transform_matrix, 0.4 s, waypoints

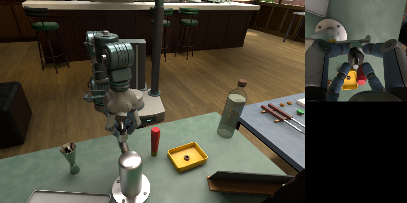R 487 -60 1123, 0 -1 -100, -80 60 -1, 42, tips 0 -30 157, 30 0 158, 0 31 158, -30 0 158. Base. Camera 987 -54 1556, -82 16 -55, 17 98 4
matrix: -0.601 -0.799 0.003 0.487 -0.799 0.601 -0.006 -0.060 0.003 -0.006 -1.000 1.123; gripper: 0.042; thumb: 0.000 -0.030 0.157; index: 0.030 0.000 0.158; middle: 0.000 0.031 0.158; ring: -0.030 0.000 0.158
base: 0.000 0.000 0.000

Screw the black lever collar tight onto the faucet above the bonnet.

matrix: 0.100 -0.995 0.000 0.488 -0.995 -0.100 -0.003 -0.060 0.003 0.001 -1.000 1.122; gripper: 0.030; thumb: 0.000 -0.023 0.157; index: 0.023 0.000 0.158; middle: 0.000 0.024 0.158; ring: -0.024 0.000 0.158
